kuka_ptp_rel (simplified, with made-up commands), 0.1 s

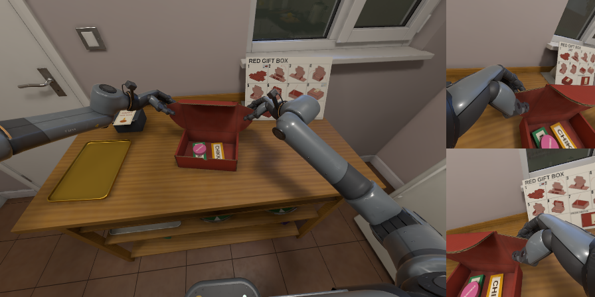R joints 25 44 -23 114 35 -54 82, 656 -139 1023, 27 70 -66, 94 -34 2, 24, tips 17 26 124, 25 67 125, 6 67 124, -14 67 121. L joints 74 68 -92 75 -15 24 164, 710 155 1024, -1 -75 -66, -100 3 -2, 24, tips 17 -26 124, 25 -67 125, 6 -67 125, -14 -67 121. Torso joints 649. Base. Head -4 47. Camera 130 -6 1403, 68 -5 -73, -7 -100 0

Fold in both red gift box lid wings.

R: PTP_REL {A1 0.07, A2 -0.04, A3 -0.04, A4 -0.10, A5 0.00, A6 0.02, A7 -0.02}
R: GRIP(18.0)
R: SET_thumb({thumb_x 0.0, thumb_y 3.4, thumb_z 0.0})
R: SET_index({index_x 0.2, index_y -2.5, index_z 0.0})
R: SET_middle({middle_x 0.0, middle_y -2.2, middle_z 1.0})
R: SET_ring({ring_x 0.1, ring_y -2.9, ring_z 0.5})
L: PTP_REL {A1 -0.01, A2 -0.05, A3 0.00, A4 -0.08, A5 0.00, A6 0.03, A7 0.00}
L: GRIP(18.9)
L: SET_thumb({thumb_x 0.0, thumb_y -2.5, thumb_z 0.0})
L: SET_index({index_x -0.5, index_y 3.0, index_z 0.0})
L: SET_middle({middle_x 0.0, middle_y 2.6, middle_z 0.0})
L: SET_ring({ring_x 0.5, ring_y 2.9, ring_z -0.1})
